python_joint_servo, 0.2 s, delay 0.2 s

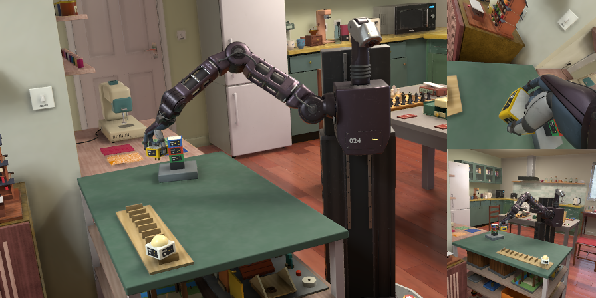R joints 15 133 -68 85 101 -50 90, 127 -702 175, 1 0 -100, -45 -89 0, 30, tips 9 7 105, 18 72 106, 4 28 69, -11 72 102, -17 32 45. Torso joints 547. Base. Camera 1893 -222 667, -95 -13 -27, -11 99 -8
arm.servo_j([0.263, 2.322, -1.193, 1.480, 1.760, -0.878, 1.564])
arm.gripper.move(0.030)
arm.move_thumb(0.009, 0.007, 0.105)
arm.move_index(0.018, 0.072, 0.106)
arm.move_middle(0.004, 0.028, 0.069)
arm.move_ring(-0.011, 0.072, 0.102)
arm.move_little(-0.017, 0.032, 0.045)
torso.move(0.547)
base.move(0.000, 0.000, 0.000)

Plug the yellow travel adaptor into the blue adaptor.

arm.servo_j([0.341, 2.370, -1.365, 1.391, 1.867, -1.001, 1.605])
arm.gripper.move(0.015)
arm.move_thumb(0.010, 0.018, 0.105)
arm.move_index(0.018, 0.066, 0.106)
arm.move_middle(0.005, 0.029, 0.070)
arm.move_ring(-0.011, 0.068, 0.102)
arm.move_little(-0.017, 0.031, 0.046)
